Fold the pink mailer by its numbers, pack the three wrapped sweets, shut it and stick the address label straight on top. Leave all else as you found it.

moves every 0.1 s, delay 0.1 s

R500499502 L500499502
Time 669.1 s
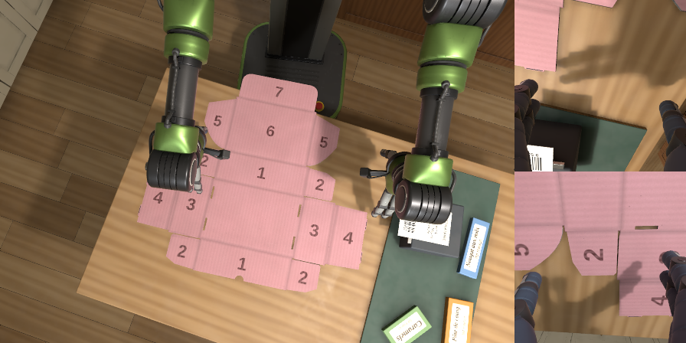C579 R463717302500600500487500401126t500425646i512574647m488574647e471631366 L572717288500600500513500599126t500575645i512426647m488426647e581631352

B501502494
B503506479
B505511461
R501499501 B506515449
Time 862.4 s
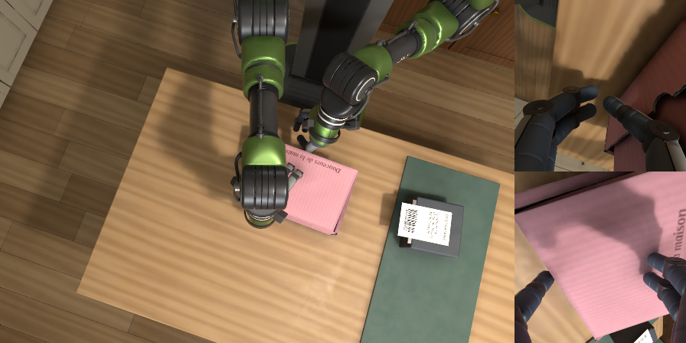C579 R512708281534589530548456576099t500440645i512559646m488555647e502666364 L525714319473595515496514401007t500513646i512489646m488489647e608679380

R505508506482505506500 L526476528498491494500t500499500
R504508505482505506500t500501500 L531470519498487491500
R504508504484504505500t500506500i500495500m500497500 L531468509498484489500
R502506502489503503500t500508501i500493501m500495501 L530467500499483488500
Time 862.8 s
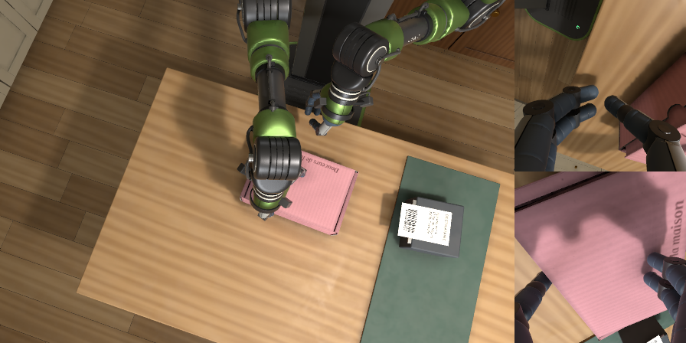C579 R514711282529595512554474580101t500439646i512558647m488556647e503671374 L533707327477597510506512401007t500513646i512489646m488489647e613679383

L526470497499484488500
Rt500505501i500495501m500498500 L517481497500489492500
Rt500503500i500496500m500501499 L508491499
Rt500501500i500496501
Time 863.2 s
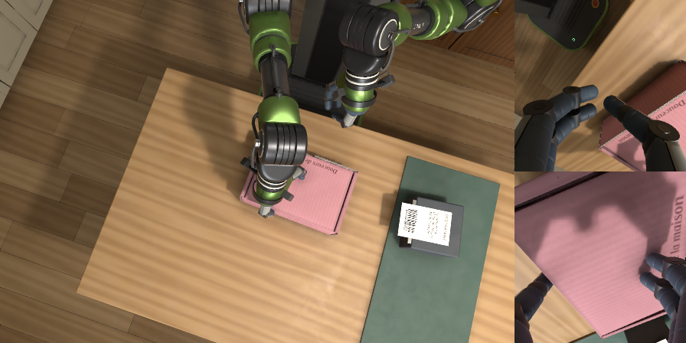C579 R514712282527596503556482581095t500442646i512558647m488551647e503673379 L543697326488599506527509404006t500512646i512489646m488489647e610679381

Ri500497501m500502500
Rt500501500m500502500
Rt500501500i500498500m500502500
Rt500501500
Rt500501500
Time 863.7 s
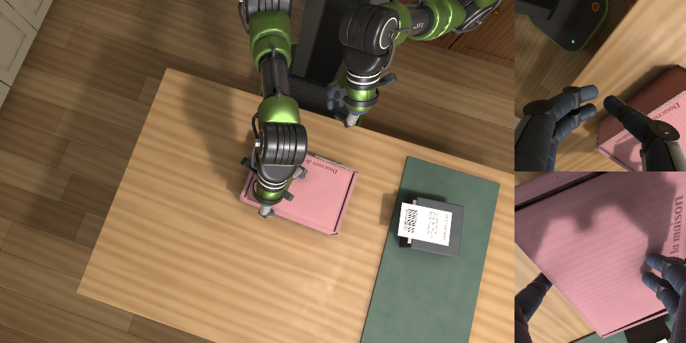C579 R514712282527596503556482581098t500441646i512557646m488554647e503673379 L543697326489599506527509404006t500512646i512489646m488489647e609679381

Rt500501500m500501500 L501500500
Rt500500501
Rt500500501
Rt500501500
Rt500501500i500499501 L500499501
Lt500501499i500498500m500499500
R499494498m500501500 L503497499499493506500t500509499i500490500m500490500
R497485493500500501500t500499500i500501500m500504500 L507494497497483514500t500517500i500483500m500483500
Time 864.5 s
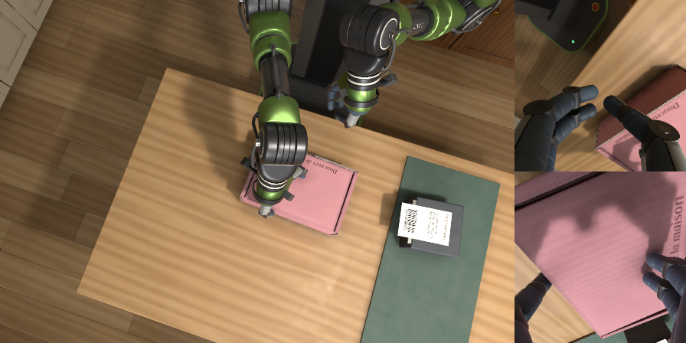C579 R514712282527596503556482581099t500440646i512557646m488555647e503673379 L543697326489599506527509404007t500513646i512488646m488489647e610679381

R494474486501499501500t500498500i500503500m500505500 L511491496496474520500
R492467480504498501500i500504500m500505500 L512490494496470522500
R489465476508496500500 L512490492496469522500
R486466473513494500500 L511491489497468521500
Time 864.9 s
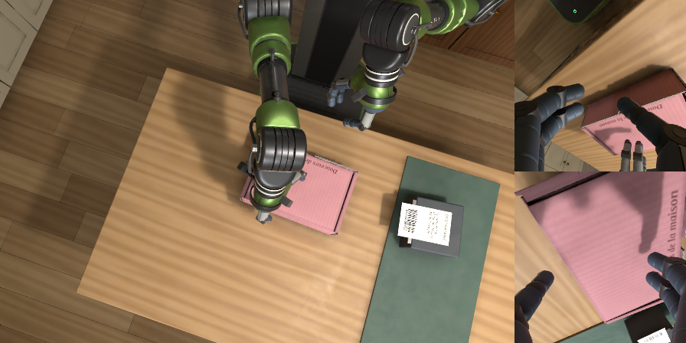C579 R512705278526596505556481581103t500439646i512559647m488559647e503670373 L546694324469595496549513414037t500528646i512474646m488474647e617678386

R482468471517491501500 L511491487498468521500
R481470469521490501500 L512492485499467520500
R485477477517492501500 L513492483499467520500
R492486489 L513492482500467519500
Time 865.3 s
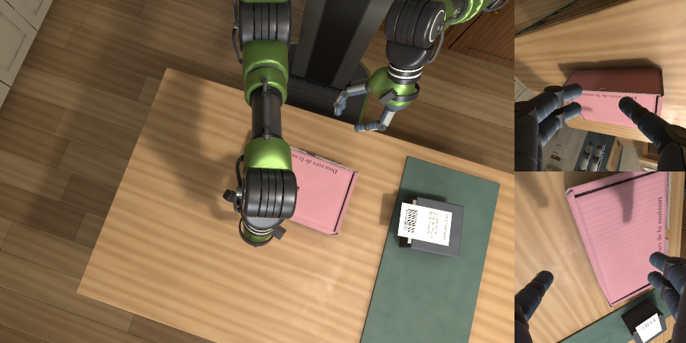C579 R505692266523593530547462580105t500439646i512561647m488560647e501651346 L550690318449582474576530443040t500529646i512472646m488472647e624676394

L513492481499467519500
R500498502500500501500 L512493482498467519500
L512494480498467518500
R500500501500500500500 L512495478498466518500
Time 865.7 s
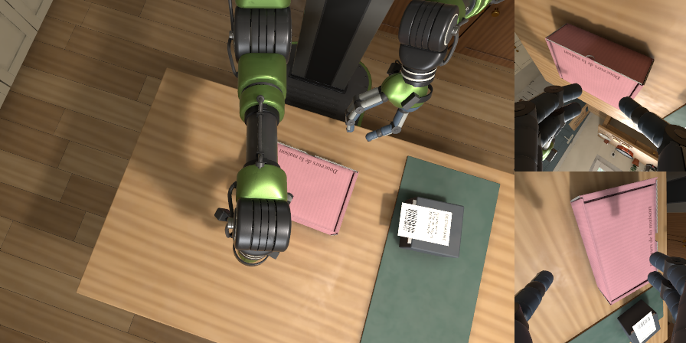C579 R504690265522591535545459579105t500439646i512561647m488560647e501649344 L554687310446568451584549476040t500529646i512472646m488472647e626675398

L512496476498466517500
L511497476498465517500
L510498475497465517500
L510498476497465516500
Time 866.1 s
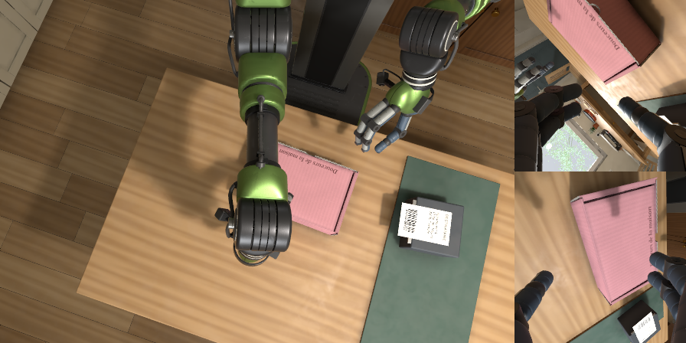C579 R504690264522591535545459579105t500439646i512561647m488560647e501649344 L559686301458557429574566509040t500529646i512472646m488472647e623676397

L510499476497465516500
L510499476497465516500
L509501476497465515500
L508502476497465514500
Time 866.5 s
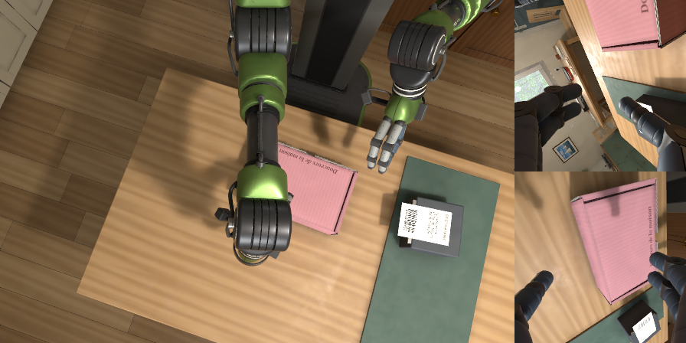C579 R504690265522591535545459579105t500439646i512561647m488560647e501649344 L563686292479548415553579532040t500529646i512472646m488472647e620677393

L507503476496465514500
L507504477496464514500
L507506478496464514500
L506507479496464513500
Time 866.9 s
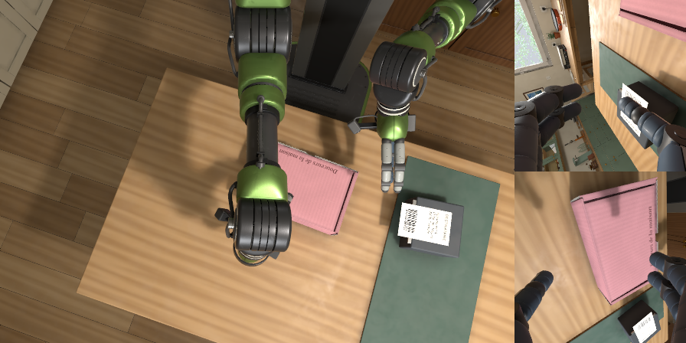C579 R504690264522591535545459579105t500439646i512561647m488560647e501650344 L567687282514543411516588545040t500529646i512472646m488472647e609679382

L506508479496464512500
L505509480496464512500
L504511482495464512500
L502512485494464511500
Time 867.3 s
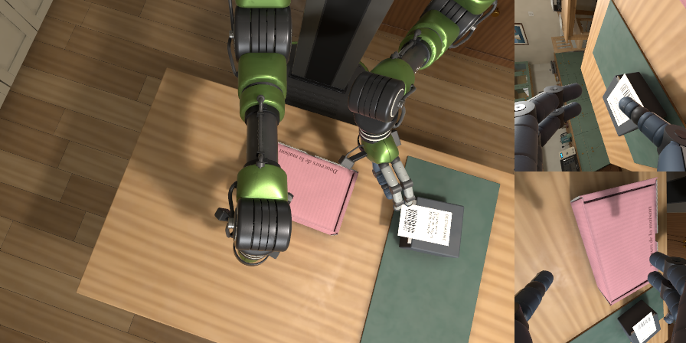C579 R504690264522591535545459579105t500439646i512561647m488560647e501650344 L570690274546544423483590540040t500529646i512472646m488472647e599679371

L501513487494464510500
L500513489495464510500
L502520490496469508500
L505528492497477506500
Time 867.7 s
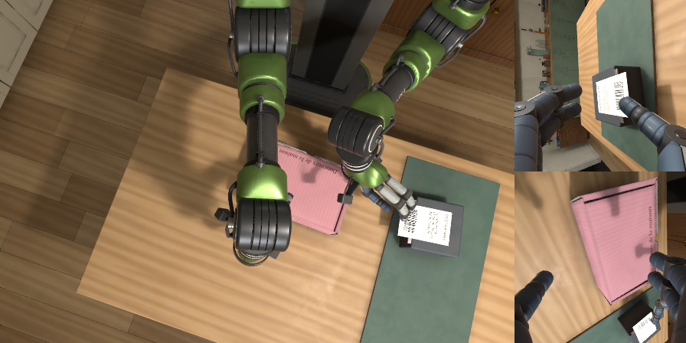C579 R504690264522591535545459579105t500439646i512561647m488560647e501650344 L570695270568546443460589523040t500529646i512472646m488472647e593677362

L507537495498487504500
L508540499
L507531501499499501500
L504516501
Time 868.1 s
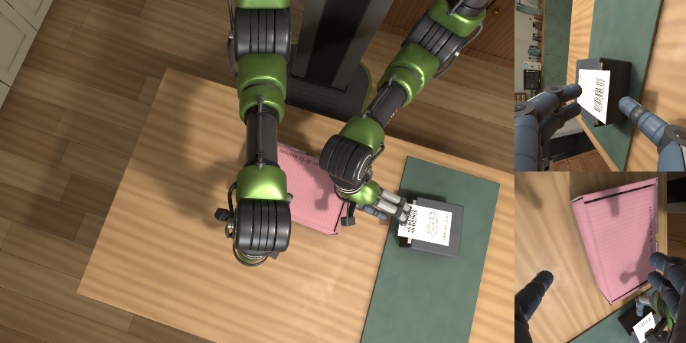C579 R504690264522591535545459579105t500439646i512561647m488560647e501650344 L573709268577548458451587511040t500529646i512472646m488472647e591676359

hold
L500500501
hold
hold
hold
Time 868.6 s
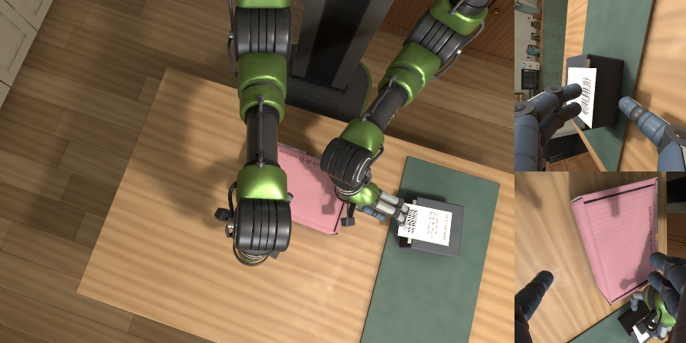C579 R504690264522591535545459579105t500439646i512561647m488560647e501650344 L574711268576548457451587510040t500529646i512472646m488472647e591676359

hold
L500498502
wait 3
L505500500
L511500499
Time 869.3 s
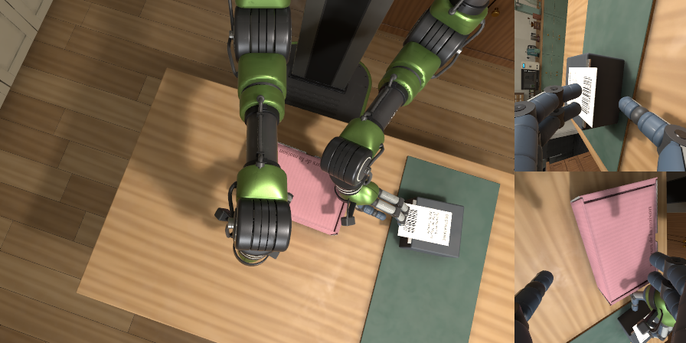C579 R504690264522591535545459579105t500439646i512561647m488560647e501650344 L573711268576548457451587510040t500529646i512472646m488472647e592676359

L515501499
L516501499
L515501498
L514500498
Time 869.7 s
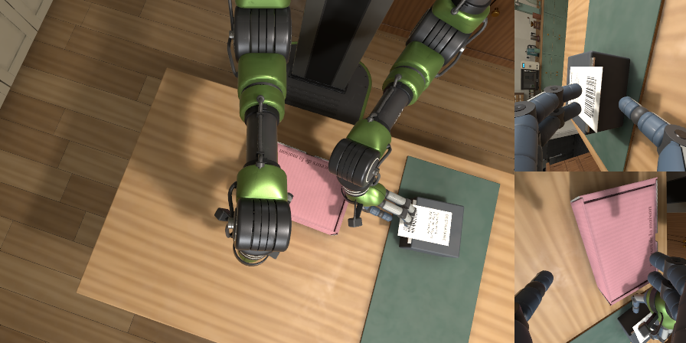C579 R504690264522591535545459579105t500439646i512561647m488560647e501650344 L579712267576548457451587510040t500529646i512472646m488472647e594677361

L510500499
hold
hold
hold
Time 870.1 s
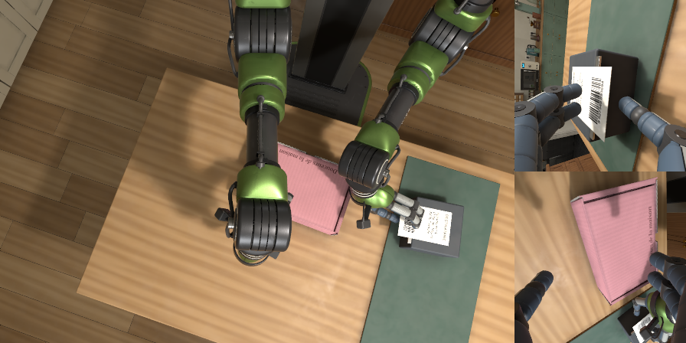C579 R504690264522591535545459579105t500439646i512561647m488560647e501650344 L582712267576548457451587510040t500529646i512472646m488472647e595677361

Lt500495500i500504500m500505500
Lt500494500i500505500
Lm500505500
Lt500494500i500505500m500505500
Lt500494500i500505500m500505500
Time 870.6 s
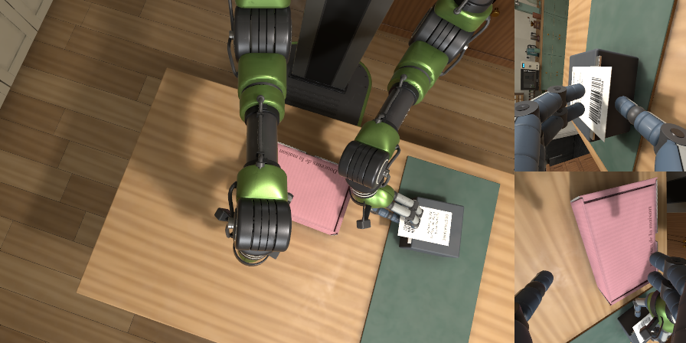C579 R504690264522591535545459579105t500439646i512561647m488560647e501650344 L582712267576548457451587510030t500524646i512476646m488477647e595677361

Lt500494500m500505500
Lt500494500i500505500m500505500
Lt500494500i500505500m500505500
Lt500494500m500505500
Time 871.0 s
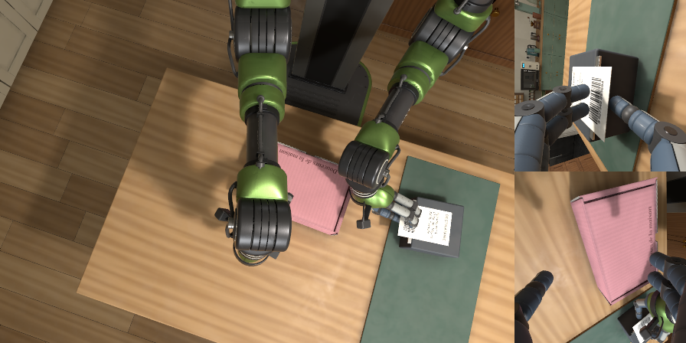C579 R504690264522591535545459579105t500439646i512561647m488560647e501650344 L582712267576548457451587510018t500517646i512482646m488482647e595677361

Lt500494500i500505500m500505500
Lt500494500i500505500m500505500
Lt500494500m500505500
Lt500494500i500505500m500506500
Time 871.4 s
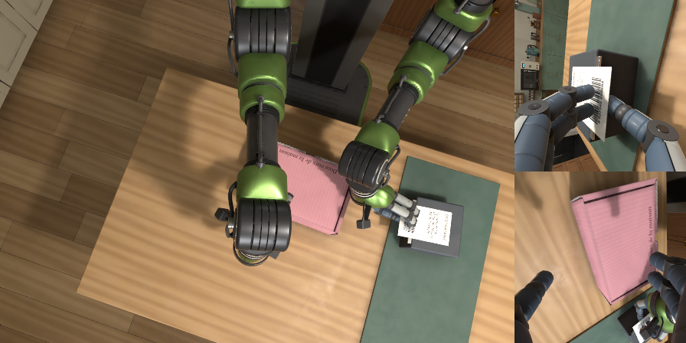C579 R504690264522591535545459579105t500439646i512561647m488560647e501650344 L582712267576548457451587510005t500510646i512487646m488488647e595677361

Li500505500m500501499
Lt500499499i500505500
Lt500500499i500505500
Lt500496498i500501499m500504499
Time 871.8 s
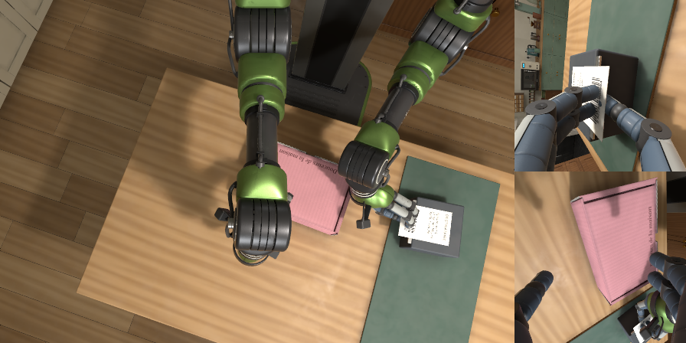C579 R504690265522591535545459579105t500439646i512561647m488560647e501650344 L582712267576548457451587510001t500507646i512491647m488488647e595677361

Lt500490496i500504498m500507498
Lt500485493i500507496m500510496
Lt500485493i500510496m500511496
L500499501t500487494m500512496
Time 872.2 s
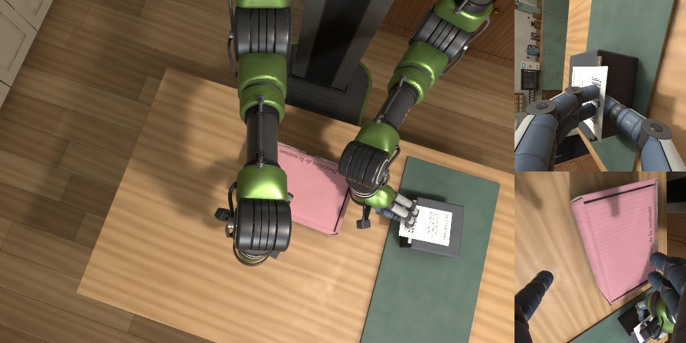C579 R504690264522591535545459579105t500439646i512561647m488560647e501650344 L582712267576548457451587510000t500505645i512491647m488489647e595677361

L500495501i500511495
L500489501
L500483501
L499478502t500489495
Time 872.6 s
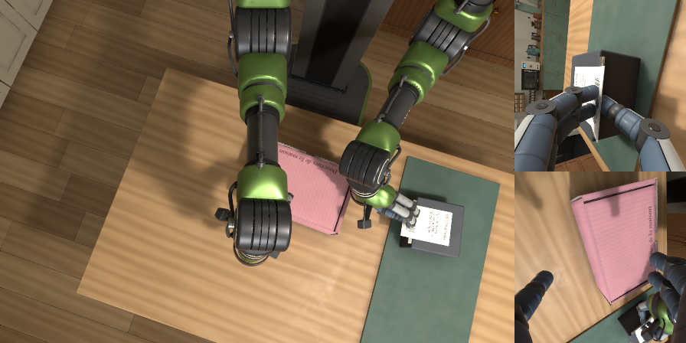C579 R504690264522591535545459579105t500439646i512561647m488560647e501650344 L582710266576548457451587510000t500503645i512491646m488490647e595677361

L498474502
L499471502
L500470501
L501472501
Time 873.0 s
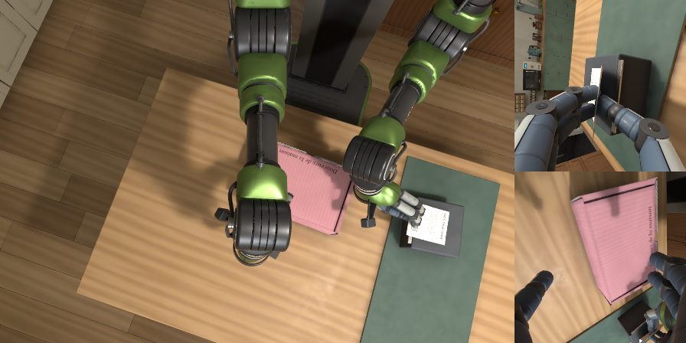C579 R504690265522591535545459579105t500439646i512561647m488560647e501650344 L582701267576548457451587510000t500503645i512491646m488490647e594677360

L500480501
L500490501
hold
L500499501
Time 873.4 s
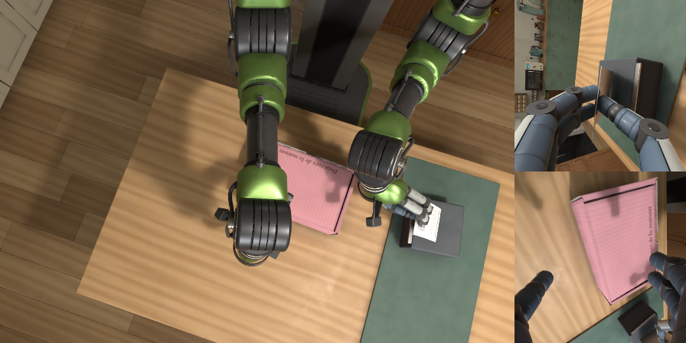C579 R504690264522591535545459579105t500439646i512561647m488560647e501650344 L582694267576548457451587510000t500503645i512491646m488490647e593676359

hold
L500499502500502500500t500491495i500512494m500510495
L497497507499512502500
L493495513498525505500
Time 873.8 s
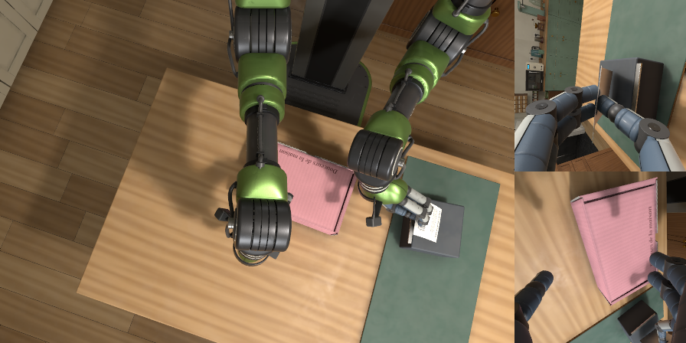C579 R504691264522591535545459579105t500439646i512561647m488560647e501650344 L581694267574549454451586512000t500503645i512492646m488490647e594677360

L488494518499534505500
L484493520501537504500
L479494519502537502500
L474495518502537502500
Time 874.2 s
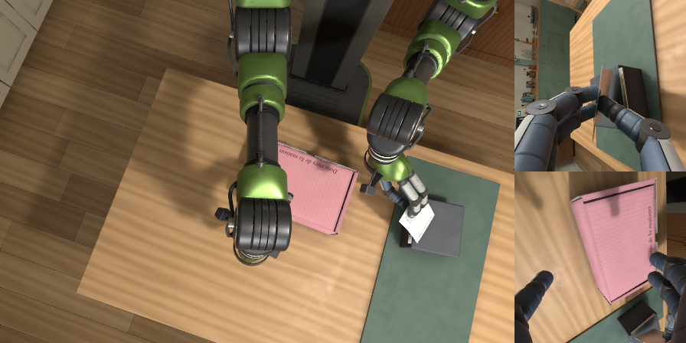C579 R504690265522591535545459579105t500439646i512561647m488560647e501650344 L575692273545552427456584534000t500504644i512492646m488491646e603679374

L469496518501537501500
L465497519500537501500
L461498519499537501500
L456498519498538502500
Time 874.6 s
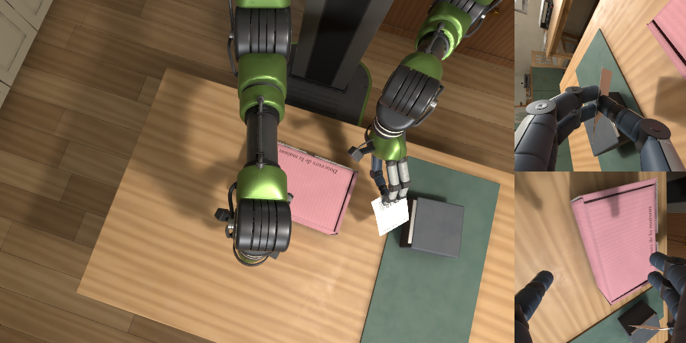C579 R504690264522591535545459579105t500439646i512561647m488560647e501649344 L562691279507553416475583550000t500504644i512492646m488491646e609679383

L451499519497538502500
L447500518497537502500
L446501517496534503500
L447501516496532503500
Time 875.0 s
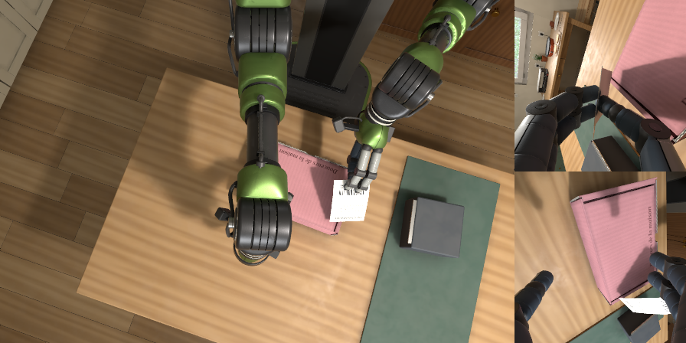C579 R504690265522591535545459579105t500439646i512561647m488560647e501649344 L543691285467550420497584553000t500504644i512492646m488491646e611679385

L450502514495528503500
L456502512495524503500
L471501509497515502500
hold
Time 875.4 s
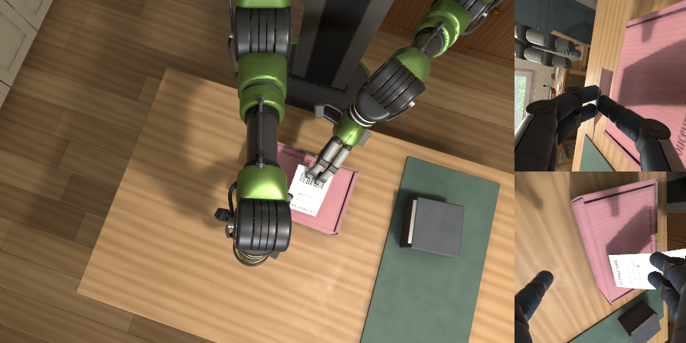C579 R504690264522591535545459579105t500439646i512561647m488560647e501650344 L526692289443544431510587548000t500504644i512492646m488491646e609679382

L497499502
hold
Lt500491497
R501501501 L500501501
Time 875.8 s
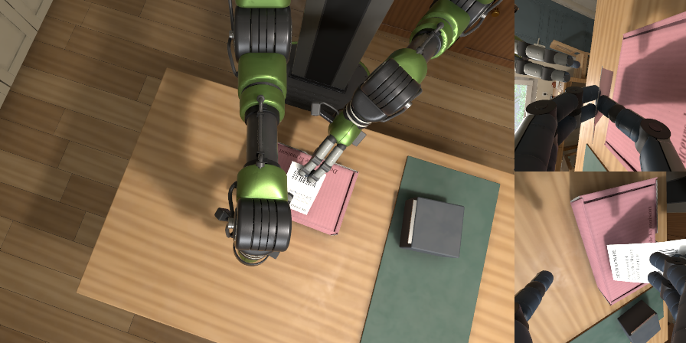C579 R504690265522591535545459579105t500439646i512561647m488560647e501650344 L525692290442544432510587547000t500504644i512492646m488491646e609679382

R505507499 L500507501
R510514497 L500513501500500499500
R513520496500501500500 L501517504502501497500
R514523497 L502517507505501496500
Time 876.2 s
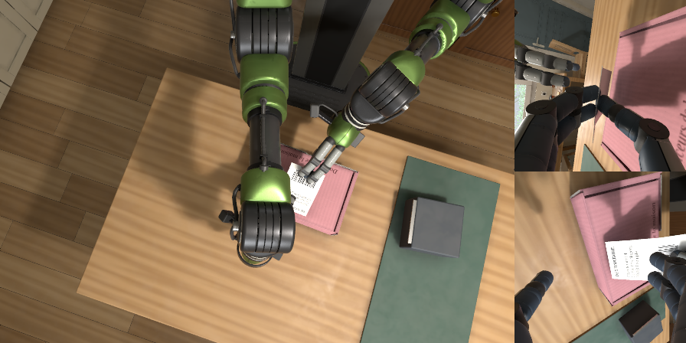C579 R507695263522591535545459579105t500438646i512561647m488560647e502649343 L525696290442545432512587548000t500504645i512492646m488491646e609679382

R512524498 L503516510509501495500
R510524499 L504515510511501494500
R507525501 L503516509512502493500
R504525502 L502517507512502493500
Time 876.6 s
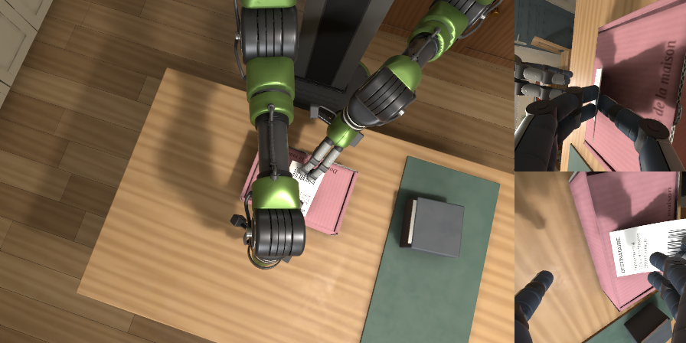C579 R511703262522591535546458578105t500439646i512561647m488560647e503649343 L526701293444555438517581556000t500504645i512492646m488490646e609679381

R503524505 L501518505510502494500
R502521506 L501518504509501495500
R502514505 L501512503
hold
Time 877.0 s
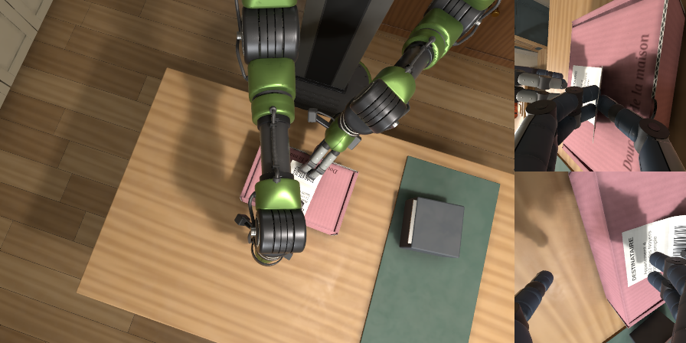C579 R512712264522591535546458578105t500439646i512561647m488560647e504650345 L527709294448567447524571566000t500504645i512492646m488490646e605679377

R500500502
hold
hold
L500499501500498500500
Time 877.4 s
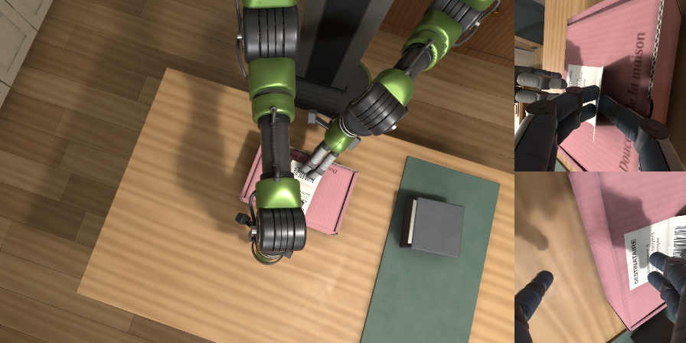C579 R512712264522591535546459579105t500439646i512561647m488560647e504651345 L527709294448567447524571566000t500504645i512492646m488490646e605679377

L500499501500495500500
hold
hold
L500500501500499500500
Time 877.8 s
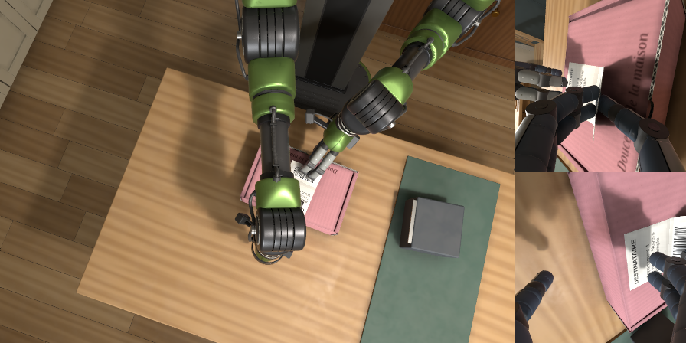C579 R512712264523591535546459579105t500439646i512561647m488560647e504651345 L527709294450567445521571567000t500504645i512492646m488490646e605679378

hold
hold
L499499502
R500499501 L497499503
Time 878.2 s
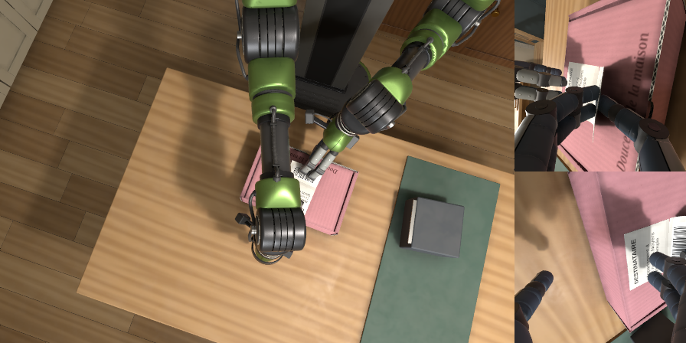C579 R512712264522591535546459579105t500439646i512561647m488560647e504651345 L527709294450567445521571568000t500504645i512492646m488490647e605679377

hold
hold
hold
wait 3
L498500501
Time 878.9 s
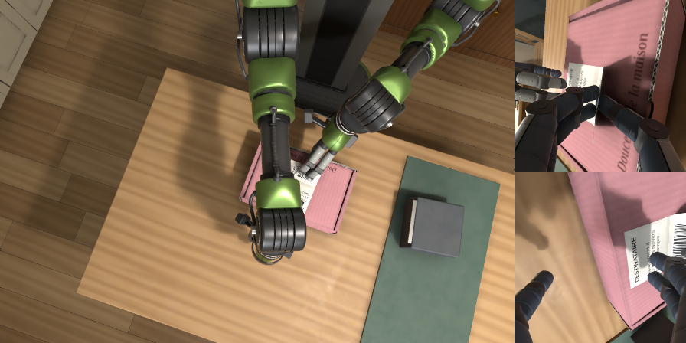C579 R512712264522591535546459579105t500439646i512561647m488560647e504650345 L526709295450567445521571568000t500504645i512492646m488490646e605679377

hold
hold
Li500512494
L500499501
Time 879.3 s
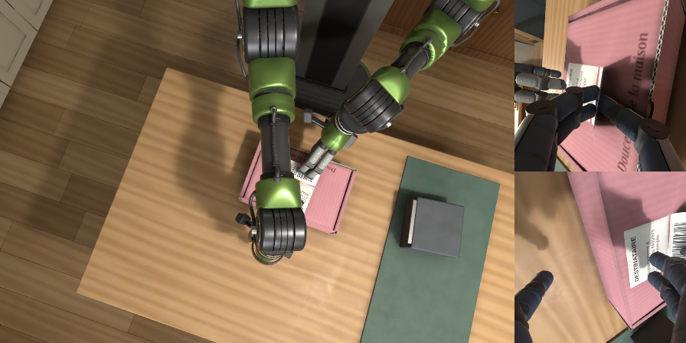C579 R512712264522591535546459579105t500439646i512561647m488560647e504650345 L526709295450567445521571568000t500504645i512492646m488490646e605679377

hold
R500501501
R500505501
R499509501500499500500
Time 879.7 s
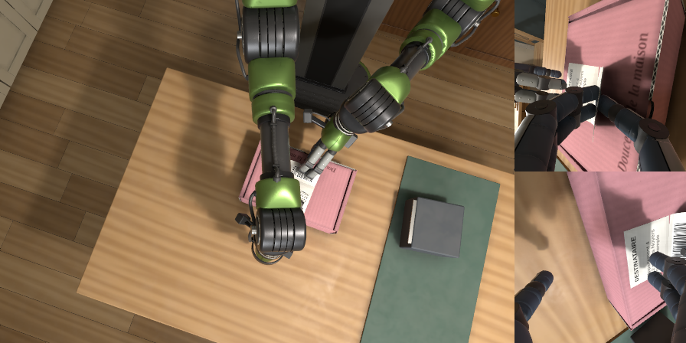C579 R512713264522591535546459579105t500439646i512561647m488560647e504650345 L526709295450567445521571568000t500504645i512492646m488490646e605679377

R499511501500498500500
R499511501
R500511501500498500500
R500509501
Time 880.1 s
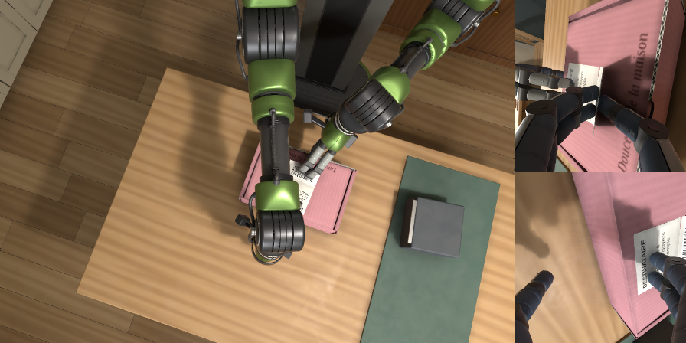C579 R512716264522591536545458579105t500439646i512562647m488561647e504649344 L526709295450567445521571568000t500504645i512492646m488490646e605679377

R500507502i500498500
Ri500496501
R500505503i500495501m500496501
R500500504498500501500i500494501m500495501
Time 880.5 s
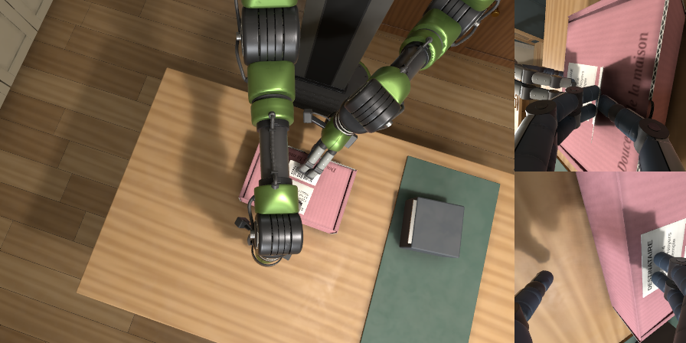C579 R512717263522590537543457579108t500439646i512564645m488564646e504648343 L526709295450567445521571568000t500504645i512492646m488490646e605679377

R500491504i500493502
R502486508i500493502m500494502
R504485514m500496501
R507490519i500501500m500500501
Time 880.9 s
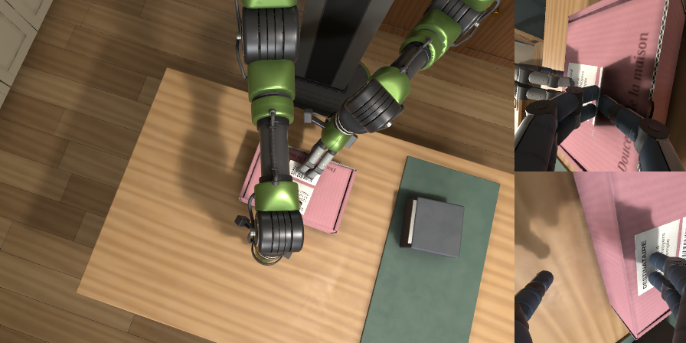C579 R512714265522591536544458580103t500439646i512558647m488559647e504652346 L526709295450567445521571568000t500504645i512492646m488490646e605679377

R507496521m500502500
R506502518
R504508511m500501499
R502513505
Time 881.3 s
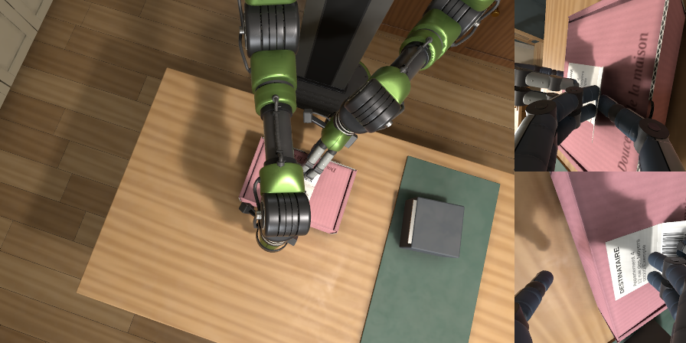C579 R514713271521591535544459580104t500439646i512560647m488560647e505657352 L526709295450567445521571568000t500504645i512492646m488490646e605679377

R501515502
R500512502
R500507502
Rm500498501
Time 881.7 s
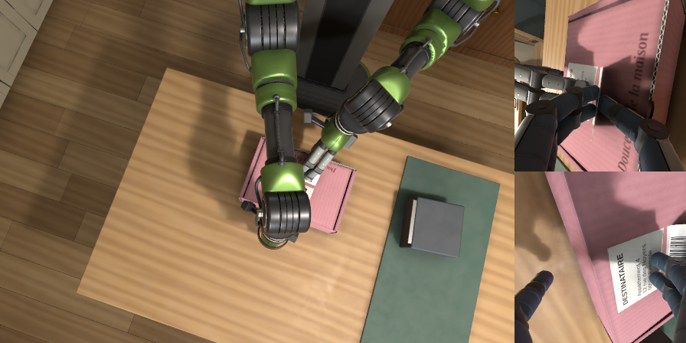C579 R514717271522591536544458580107t500438646i512562646m488562646e505657352 L526709295450567445521571568000t500504646i512492646m488490646e605679377

hold
Ri500496501m500496501
Rm500496502
Ri500495502m500495502 Lt500496498i500506497m500505498
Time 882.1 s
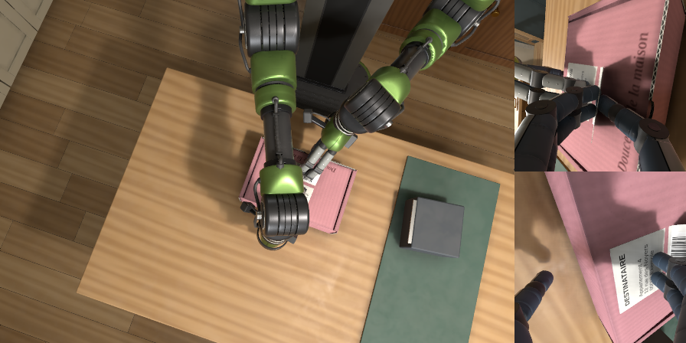C579 R514717271522590537543457579107t500438646i512563646m488563646e505656351 L526709295450567445521571568000t500504645i512492646m488490646e605679377

L499497500t500499500i500501500m500501500
Ri500494502m500494502 L499496499t500502500i500498500m500498500
L499495499t500503500i500497500m500497500
Ri500493502m500494502 L502496507t500504500i500496500m500496500
Rm500493502 L507496521t500511499i500492500m500492500
